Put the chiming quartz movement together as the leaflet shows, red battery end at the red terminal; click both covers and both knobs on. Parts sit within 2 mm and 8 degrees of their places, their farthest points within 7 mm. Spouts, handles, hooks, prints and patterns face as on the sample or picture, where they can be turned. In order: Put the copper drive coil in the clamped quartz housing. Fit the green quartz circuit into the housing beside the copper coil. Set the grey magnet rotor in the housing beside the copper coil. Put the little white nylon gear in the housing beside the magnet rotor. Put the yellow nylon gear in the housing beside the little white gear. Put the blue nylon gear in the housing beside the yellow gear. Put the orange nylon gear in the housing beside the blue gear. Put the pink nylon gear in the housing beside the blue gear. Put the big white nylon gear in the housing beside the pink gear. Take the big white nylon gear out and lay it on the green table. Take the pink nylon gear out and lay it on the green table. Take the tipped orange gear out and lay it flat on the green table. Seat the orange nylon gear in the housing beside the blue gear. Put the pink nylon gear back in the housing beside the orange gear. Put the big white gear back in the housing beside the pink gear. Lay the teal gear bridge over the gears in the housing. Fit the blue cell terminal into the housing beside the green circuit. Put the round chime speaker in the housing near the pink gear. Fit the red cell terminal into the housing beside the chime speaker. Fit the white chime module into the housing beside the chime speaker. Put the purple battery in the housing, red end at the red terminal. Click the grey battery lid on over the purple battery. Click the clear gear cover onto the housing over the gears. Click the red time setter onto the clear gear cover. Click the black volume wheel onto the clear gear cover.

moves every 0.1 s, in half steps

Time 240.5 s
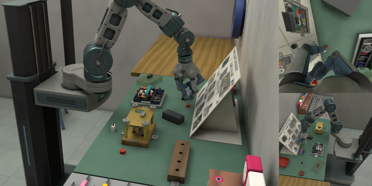C524 R555645563515599507455500589028t500478658i477500598m500524658r479500624e488538548

hold
hold
R498502501
hold
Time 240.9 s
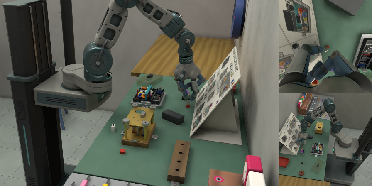C524 R556645563516598508455500589028t500478658i477500598m500524658r479500624e488539548

R500500500
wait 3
Rt500507500m500494500
hold
hold
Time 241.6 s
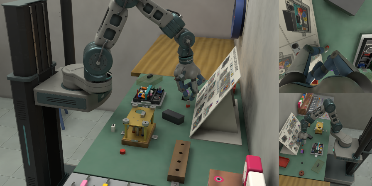C524 R556645563516598508455500589019t500483658i477500598m500520658r479500624e488539548

hold
hold
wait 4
R501512502
R499524503
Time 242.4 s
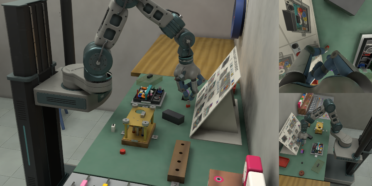C524 R556646563516598508455500589015t500485658i477500598m500518658r479500624e489539548

R502530503
R502528503
R503518501
hold
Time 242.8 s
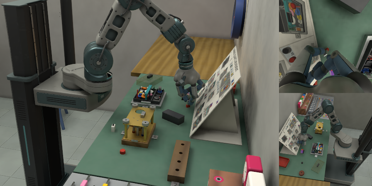C524 R556652564516598508455500589015t500485658i477500598m500518658r479500624e492541549

R500500500
R500500500
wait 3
Rt500504500m500495500
hold
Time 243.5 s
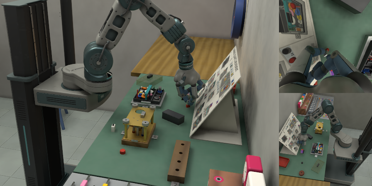C524 R556652564516598508455500589011t500487658i477500598m500516658r479500624e492541549

hold
hold
hold
Rt500501499
hold
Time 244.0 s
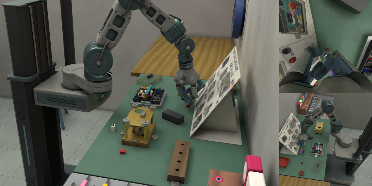C524 R556652564516598508455500589007t500488658i477500598m500514658r479500624e492541549

Rt500501498m500498499
hold
Rm500497498
Rt500501501
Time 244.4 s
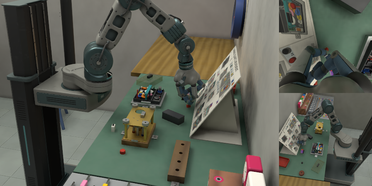C524 R556652564516598508455500589006t500488656i477500598m500513657r479500624e492541549

Rt500501502
Rt500501502
Rt500497500m500507500
Rt500495498
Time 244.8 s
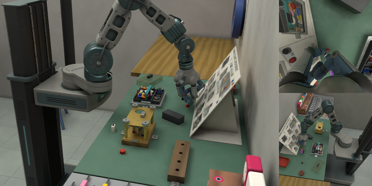C524 R556652564516598508455500589010t500487658i477500598m500516657r479500624e492541549

Rt500493498m500507500
Rt500498499m500502500
Rt500501500m500499501
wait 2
Rm500499500
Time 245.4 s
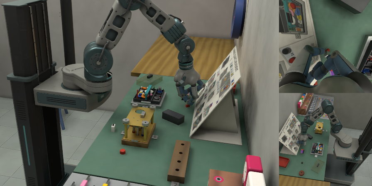C524 R556652564516598508455500589015t500484658i477500598m500518658r479500624e492541549

Rt500500501
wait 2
R498500501
R497500504500498500500
R497500504
R499500503500498500500
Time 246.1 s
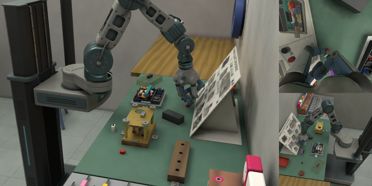C524 R556652564516598508454500589015t500484658i477500598m500518658r479500624e492541549

R498500501
hold
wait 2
Rt500504500m500495500
hold
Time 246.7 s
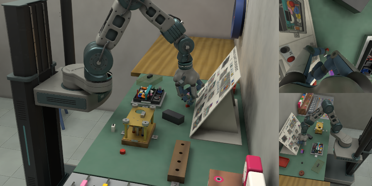C524 R556652564516598508454500589013t500485658i477500598m500517658r479500624e492540549

hold
hold
hold
Rt500501499
Rm500499499
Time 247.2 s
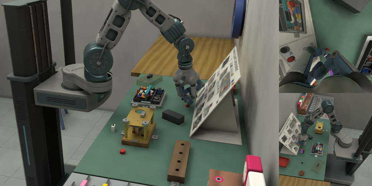C524 R556652564516598508454500589007t500488658i477500598m500514658r479500624e492540549

Rt500502498
Rm500498498
hold
Rt500501501
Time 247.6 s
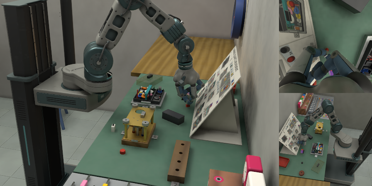C524 R556652564516598508454500589006t500489656i477500598m500514657r479500624e492540549

Rt500500502m500497499
Rm500497500
R500496500
R497486499
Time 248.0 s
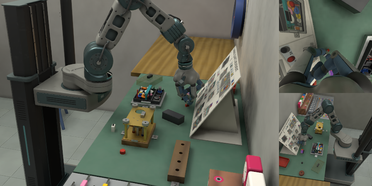C524 R556652564516598508454500589006t500488659i477500598m500513657r479500624e492540549

R497484499
R499490498
hold
hold
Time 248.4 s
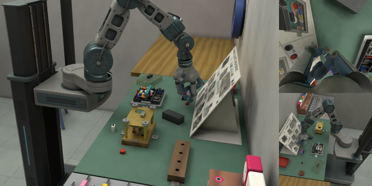C524 R556649564516598508454500589006t500488659i477500598m500513658r479500624e490540549

hold
hold
R492490502500504500500
R483480507497510499500
R468470513495518498500
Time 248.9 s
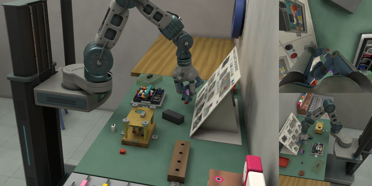C524 R554647565516598507457501590006t500488659i477500598m500513658r479500624e488538549

R455468523492526498500
R444472527489536497500
R436480529487542498500
R435488527486546499500
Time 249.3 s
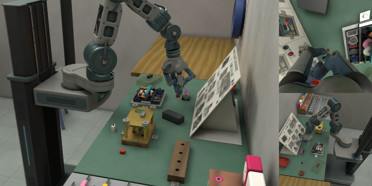C524 R543642569519598496480508598006t500488659i477500598m500513658r479500624e477534552

R435492527486546499500
R436496529487544501500
R438498528487540501500
R445506524488534502500
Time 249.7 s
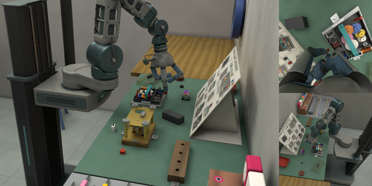C524 R530640575516597481511518598006t500488659i477500598m500513658r479500624e473533556

R453512519490526503500
R470518512495518503500
R484520504497512504500e514510513
R495516503
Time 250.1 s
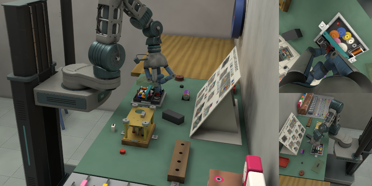C524 R523644577511596474525523594006t500488659i477500598m500513658r479500624e475534560

hold
R501500502500500500500
R500500500
hold
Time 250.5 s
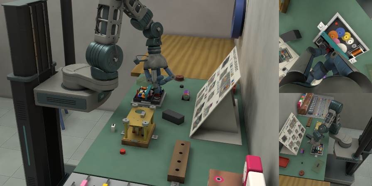C524 R522645577510596474526523594006t500488659i477500598m500513658r479500624e476534560

hold
hold
R500502500501500497500
R500506500500500496500
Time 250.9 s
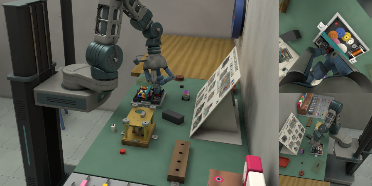C524 R522645577511596474526522594006t500488659i477500598m500513658r479500624e475534560

R500506500
R500506500
R500506500
R499506498
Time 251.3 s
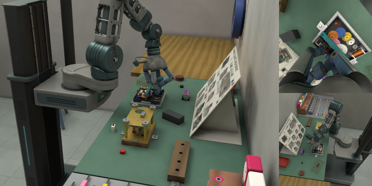C524 R522646577512596474526523594006t500488659i477500598m500513658r479500624e476534561

R500506500
R500506500
hold
R499504498
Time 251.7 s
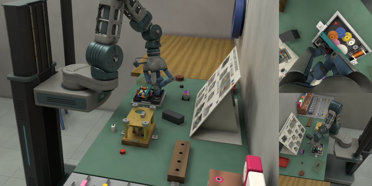C524 R522647577512596474526523594006t500488659i477500598m500512657r479500624e476534561

hold
hold
hold
Rt500492500m500504500
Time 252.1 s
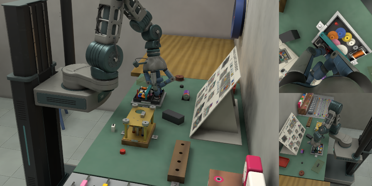C524 R522647577512596474526523594006t500487659i477500598m500512657r479500624e476534561

Rt500489499m500506500
Rt500489499m500507500
Rt500501500m500502500
Rt500507500m500499500
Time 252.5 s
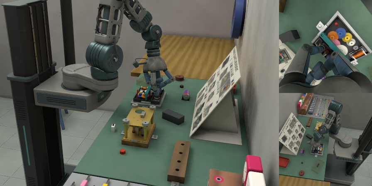C524 R522648577512596474526523594020t500479658i477500598m500518657r479500624e477535561

Rt500508500
Rt500505499m500498500
hold
hold
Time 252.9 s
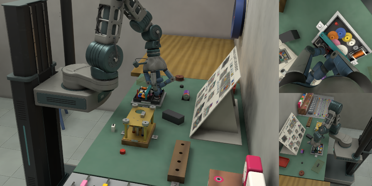C524 R522647577512596474526523594011t500486658i477500598m500516657r479500624e477535561

R500492500505498502500
R500486500512498505500
R503478496519500510500
R504476495526500513500
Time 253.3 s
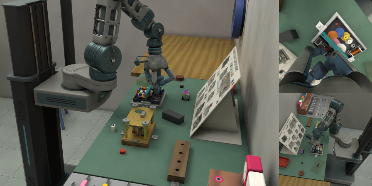C524 R522644577508598483525514596011t500486658i477500598m500516657r479500624e474534557

R504476495525498511500
R502482495522498511500
R501492497518498508500
R501504497513500507500
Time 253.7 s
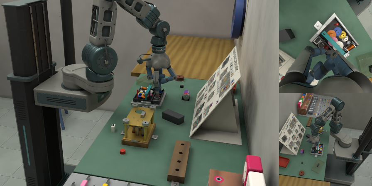C524 R522642577501600498523502597011t500486658i477500598m500516657r479500624e471534550

R499506498506500503500
R500504500
hold
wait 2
Rt500505500m500494500
